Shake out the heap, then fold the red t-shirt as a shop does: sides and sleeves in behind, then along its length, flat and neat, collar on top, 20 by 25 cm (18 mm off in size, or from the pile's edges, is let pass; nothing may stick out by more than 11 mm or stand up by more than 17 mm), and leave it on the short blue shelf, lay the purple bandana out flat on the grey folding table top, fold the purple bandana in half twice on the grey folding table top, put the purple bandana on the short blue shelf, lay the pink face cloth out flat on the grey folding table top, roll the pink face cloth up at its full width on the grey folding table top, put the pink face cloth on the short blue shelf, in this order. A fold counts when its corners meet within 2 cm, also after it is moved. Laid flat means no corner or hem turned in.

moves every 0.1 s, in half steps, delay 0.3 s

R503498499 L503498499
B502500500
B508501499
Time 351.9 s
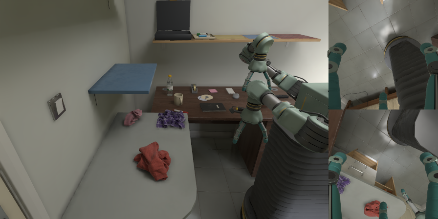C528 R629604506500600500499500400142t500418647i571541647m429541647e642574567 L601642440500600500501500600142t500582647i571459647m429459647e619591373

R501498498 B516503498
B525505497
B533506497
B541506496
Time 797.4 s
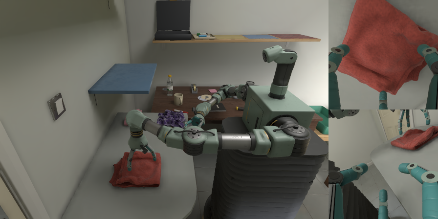C528 R546673493461513409444575535066t500459647i536521647m465521647e623648588 L468672436500600500448500415137t500577646i566462647m434462647e530618401

R512502500
R505498498
hold
hold
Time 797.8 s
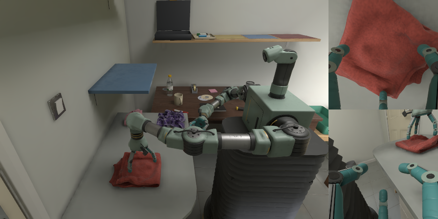C528 R552676494463511408431563535066t500459647i536521647m465521647e630651586 L468675437500600500448500415137t500577646i566462647m434462647e530618402

hold
hold
R502498496 L506498494
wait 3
R501498498
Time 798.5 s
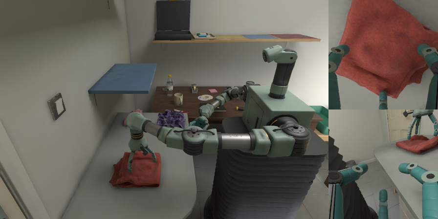C528 R552676494463511408431563535066t500459647i536521647m465521647e631652586 L468675437500600500448500415137t500577646i566462647m434462647e530618402

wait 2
L505512496
L505526496
L505540496
L502542496500498500500
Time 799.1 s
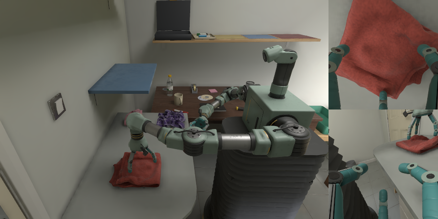C528 R552676494463511408431563535066t500459647i536521647m465521647e631652586 L468675436500600500448500415137t500577646i566462647m434462647e530618401

L502542496
L504540497
L504526497
L505514498
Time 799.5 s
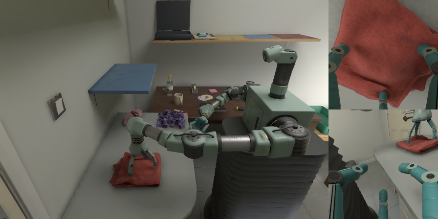C528 R552676493463511408431563535066t500459647i536521647m465521647e631652586 L468681436500600500448500415137t500577646i566462647m434462647e530622401

hold
hold
hold
hold
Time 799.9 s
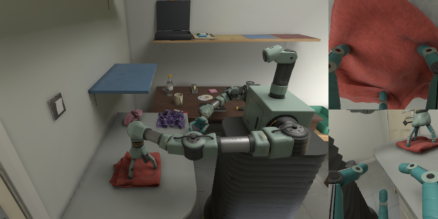C528 R552676493463511408431563535066t500459647i536521647m465521647e631652586 L468686436500600500449500414137t500577646i566462647m434462647e530625402

L504498497m499499499
L504500497
L504504497
L503508499
L503508499
L504510500
L505510498m499500500
